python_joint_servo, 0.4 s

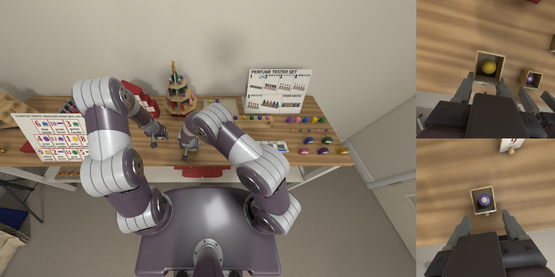R joints -44 36 33 82 -31 20 73, 416 101 64, 26 0 -97, 0 -100 0, 72. L joints 13 22 29 105 21 11 -34, 456 268 120, 25 -1 -97, -1 -100 1, 52. Torso joints 725. Base. Head 0 57. Camera 13 2 788, 54 0 -84, 0 -100 0
right.servo_j([-0.770, 0.623, 0.584, 1.436, -0.546, 0.350, 1.269])
right.gripper.move(0.072)
left.servo_j([0.234, 0.384, 0.499, 1.834, 0.365, 0.190, -0.591])
left.gripper.move(0.052)
torso.move(0.725)
base.move(0.000, 0.000, 0.000)
head.move(-0.001, 0.994)

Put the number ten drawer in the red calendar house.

right.servo_j([-0.753, 0.722, 0.606, 1.347, -0.591, 0.319, 1.299])
left.servo_j([0.234, 0.382, 0.500, 1.835, 0.367, 0.189, -0.593])
left.gripper.move(0.042)
